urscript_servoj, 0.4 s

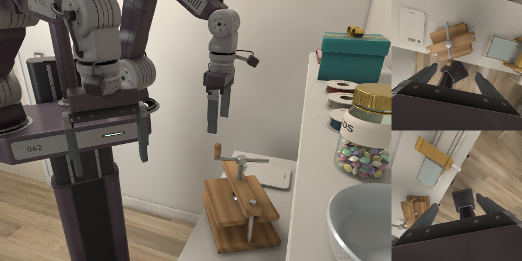R joints -31 37 63 0 80 31, 448 48 426, 0 0 -100, 0 -100 0, 110. L joints 39 7 119 0 56 6, 283 370 388, -1 -1 -100, 71 -71 0, 110. Torso joints 872. Camera 951 -6 716, -82 37 -43, 41 91 0
servoj([-0.5426, 0.6481, 1.0916, -0.0001, 1.4029, 0.5408]) # right
rq_move(0) # right
servoj([0.6859, 0.1175, 2.0730, 0.0007, 0.9689, 0.1001]) # left
rq_move(0) # left
set_torso([0.872])

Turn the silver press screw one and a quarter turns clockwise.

halt
